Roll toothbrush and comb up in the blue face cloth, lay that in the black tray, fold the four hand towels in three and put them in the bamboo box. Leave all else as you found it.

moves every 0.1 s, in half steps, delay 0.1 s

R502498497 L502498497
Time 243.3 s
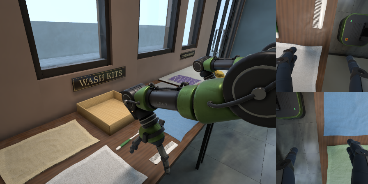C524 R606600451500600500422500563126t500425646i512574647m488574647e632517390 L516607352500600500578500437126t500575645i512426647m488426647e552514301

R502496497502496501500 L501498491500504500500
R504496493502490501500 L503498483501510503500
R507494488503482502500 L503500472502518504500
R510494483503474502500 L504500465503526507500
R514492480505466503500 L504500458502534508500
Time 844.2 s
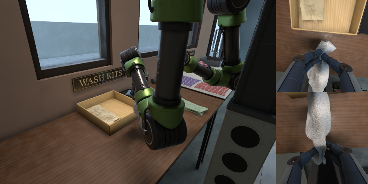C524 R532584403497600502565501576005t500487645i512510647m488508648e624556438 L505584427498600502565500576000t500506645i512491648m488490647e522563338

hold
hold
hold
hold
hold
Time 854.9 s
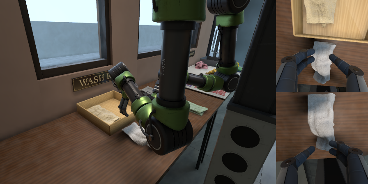C524 R523601397497600502565501576036t500473645i512527646m488526646e616559437 L493601422497600501565501576037t500527645i512473646m488474646e524563334

R500508496500502500500t500505500i500495500m500496500 L499506497t500496500i500504500m500504500
R501514491500504500500 L497514493
R502522485501506498500m500496500 L494522490501502498500t500496500i500504500m500505500
R502526480499508497500t500501500i500500501m500501500 L494528487t500496500i500504500m500504500
R504532477499508497500t500505498i500497499m500497499 L490532485499502497500t500498500i500501500m500501500
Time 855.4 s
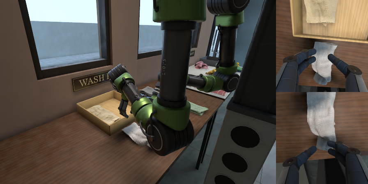C524 R523603396498600502567500574028t500477645i512522646m488522646e616559438 L492603421498600502565500576029t500523645i512477646m488478646e525562334

R503536476498510499500t500502500i500498500m500498500 L489536484498502499500t500493498i500505499m500505499
R504538474498510499500t500505499i500495499m500496500 L489538484498504499500t500499500i500501500m500501500
R504538474498510499500t500509497i500492498m500492498 L489540484t500493498i500506499m500506499
R503540476498510499500t500499501i500500501m500499501 L490542485498504499500t500500501i500501500m500501500
R503540476498510499500i500502501m500501501 L490542485t500502501i500499501m500499501
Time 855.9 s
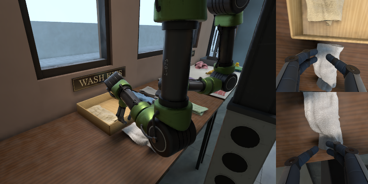C524 R524611390499600501572500569015t500485643i512517645m488517645e614559440 L490612418499600501567500574019t500518644i512482646m488482646e526562333

R504542481498508499500 L491542488498502499500i500498501
R505542484 L494540490
R504540489 L497538493m500499500
R505536491 L499536495
R503530495 L498530496
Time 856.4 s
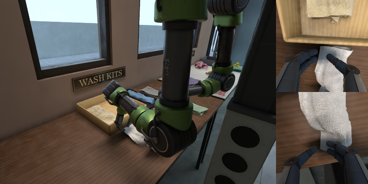C524 R524621387500600500575500566023t500480646i512520647m488519647e612559441 L488622416500600500568500573023t500520645i512481646m488480647e527562333

R504526498 L499524497
R502516497 L499514497
hold
hold
hold
R503502495 L498502499
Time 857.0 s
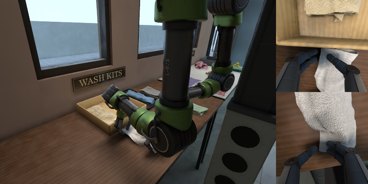C524 R524625386500600500575500566023t500480646i512520647m488519646e612560441 L488625415500600500568500573023t500521645i512481646m488480647e527562333

R506504490m500502501 L496506500
R506504485 L494508499
R506504485m500502500 L494508499
R504506489 L497506498
R504508493 L498506499
